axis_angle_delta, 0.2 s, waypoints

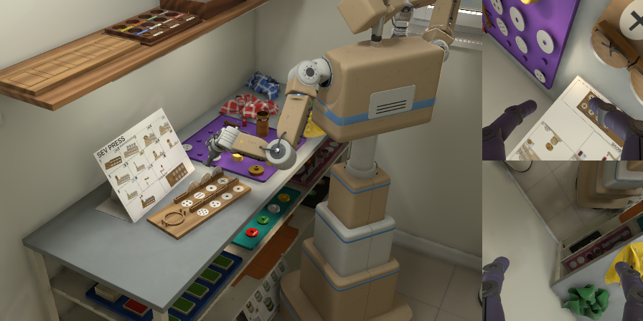R 360 -389 327, 0 0 -100, 0 100 0, 126, tips 0 -74 146, 0 74 147. L 279 566 127, 75 9 -66, -63 42 -66, 63, tips 0 40 146, 0 -40 146. Base. Camera -1530 1181 1285, 78 -33 -53, -39 -92 0

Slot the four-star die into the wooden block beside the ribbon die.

right position: 0.0 0.0 0.0; rotation: 0.73 -0.67 -0.10 0.1
left position: 4.5 -4.4 -0.9; rotation: -0.85 0.05 0.53 17.0; gripper: 6.4; thumb: 0.0 0.0 0.0; index: 0.0 0.0 0.0
base: 0.0 0.0 0.0
